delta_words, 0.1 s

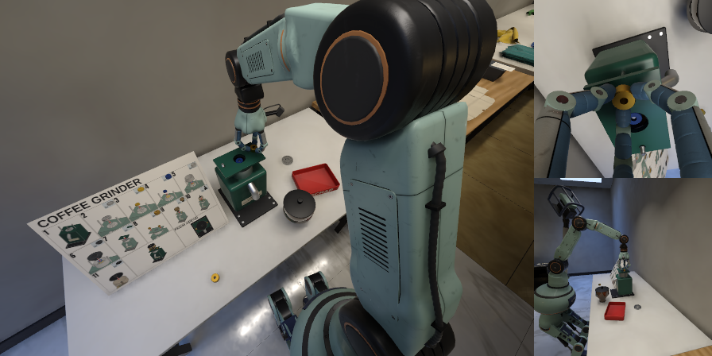R -45 454 466, 1 100 1, -19 1 -98, 18, tips 0 -17 146, 16 8 146, -14 8 145. Base. Head -22 53. Camera 1452, 0 80 60, 100 0 0

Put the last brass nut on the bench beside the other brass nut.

R right 1 up 1 ccw 26 close 15t500514492i480488488m517493491 B500500500
